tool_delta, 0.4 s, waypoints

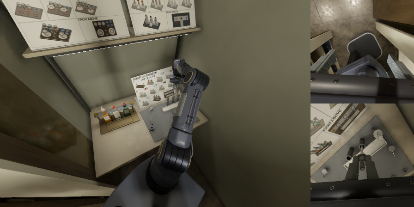R 174 589 701, 0 100 0, 98 0 -18, 14. L -412 388 -215, 0 100 0, -19 0 98, 110. Base. Head -45 48. Camera 779, 0 75 66, 100 0 0

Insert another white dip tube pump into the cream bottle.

R482476464500500500487 L500500500500500500500 B500500500
